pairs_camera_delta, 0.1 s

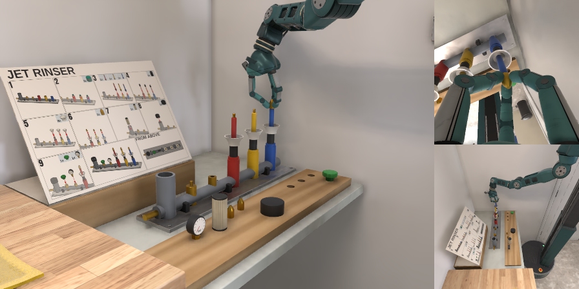R 163 -124 1228, 25 94 23, 97 -24 -7, 10, tips 0 -13 150, 12 7 151, -11 6 152. Base. Camera 382, 0 -97 -25

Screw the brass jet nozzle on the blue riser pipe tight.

position x=-1 y=-2 z=-1 rotation rx=+0.4 ry=-2.3 rz=-0.9 grip=+1 thumb thumb_x=+0 thumb_y=+0 thumb_z=+0 index index_x=+1 index_y=+0 index_z=+0 middle middle_x=-1 middle_y=+0 middle_z=+0 | base forward=+0 left=+0 turn_left=+0.0
